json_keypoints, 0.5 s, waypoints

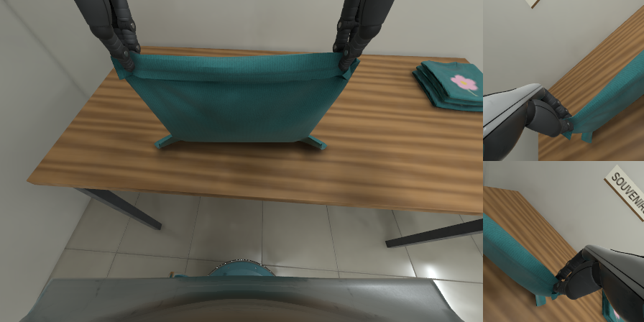R 441 -149 320, 0 0 -100, 100 0 0, 0, tips 15 37 125, 21 50 126, 3 46 124. L 439 163 320, 1 0 -100, -100 -1 -1, 0, tips 14 -38 125, 21 -51 126, 5 -49 126. Base. Head 0 58. Camera 171 0 464, 53 0 -85, 0 -100 0
{"right": {"points": [440.5, -148.9, 440.1, 430.8, -148.9, 320.1, 450.8, -148.9, 320.2], "thumb": [15.1, 37.4, 124.6], "index": [21.2, 50.3, 125.6], "middle": [2.6, 46.5, 123.6]}, "left": {"points": [438.3, 163.4, 439.8, 429.0, 163.4, 319.7, 449.0, 163.5, 319.9], "thumb": [14.3, -37.9, 125.0], "index": [20.7, -51.4, 125.7], "middle": [4.7, -49.3, 126.3]}, "base": [0.0, 0.0, 0.000], "head": [0.001, 1.014]}

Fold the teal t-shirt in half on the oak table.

{"right": {"points": [426.0, -148.7, 506.2, 416.2, -148.8, 386.2, 436.2, -148.8, 386.3], "thumb": [20.0, 73.5, 105.9], "index": [18.3, 27.4, 113.5], "middle": [5.2, 38.6, 118.8]}, "left": {"points": [424.3, 163.4, 505.5, 414.8, 163.5, 385.5, 434.8, 163.7, 385.6], "thumb": [19.5, -75.9, 105.5], "index": [19.1, -28.2, 113.5], "middle": [5.0, -35.6, 118.2]}, "base": [0.0, -0.2, 0.000]}
